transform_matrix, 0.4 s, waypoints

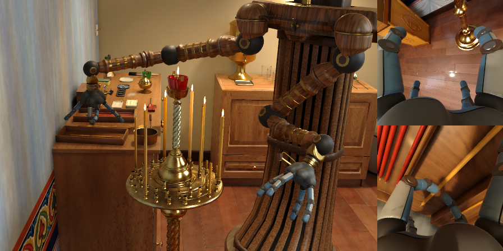R 537 -862 30, 0 2 -100, 79 61 1, 16, tips 0 -18 163, 145 0 158, 0 18 163, -146 0 158. L 520 251 -7, 69 -13 -71, -17 -99 2, 195, tips 0 110 179, 110 0 179, 0 -110 179, -110 0 179. Camera 1906 985 852, -71 -62 -34, -67 74 4
right matrix: -0.610 0.793 -0.003 0.537 0.793 0.610 0.018 -0.862 0.016 0.009 -1.000 0.030; gripper: 0.016; thumb: 0.000 -0.018 0.163; index: 0.145 0.000 0.158; middle: 0.000 0.018 0.163; ring: -0.146 0.000 0.158
left matrix: 0.701 -0.165 0.694 0.520 -0.103 -0.986 -0.131 0.251 0.706 0.020 -0.708 -0.007; gripper: 0.195; thumb: 0.000 0.110 0.179; index: 0.110 0.000 0.179; middle: 0.000 -0.110 0.179; ring: -0.110 0.000 0.179

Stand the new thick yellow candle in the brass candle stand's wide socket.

right matrix: -0.569 0.822 0.006 0.540 0.822 0.569 0.009 -0.866 0.004 0.010 -1.000 0.017; gripper: 0.017; index: 0.146 0.000 0.158; ring: -0.146 0.000 0.157
left matrix: 0.701 -0.165 0.694 0.520 -0.103 -0.986 -0.131 0.251 0.705 0.021 -0.708 -0.007
